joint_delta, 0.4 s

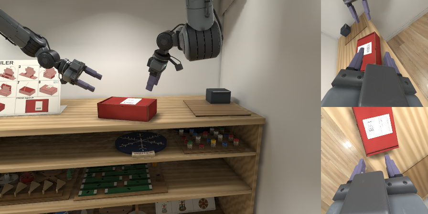R joints 5 7 -32 99 -66 -63 -3, 356 47 170, 13 42 -90, 95 20 23, 60. L joints -56 48 2 114 -25 18 -37, 216 249 181, 50 -72 -48, -76 -10 -64, 60. Torso joints 757. Base. Camera -507 -499 324, 84 49 -24, 50 -86 0

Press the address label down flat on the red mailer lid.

R501499505500488499506500 B500500500
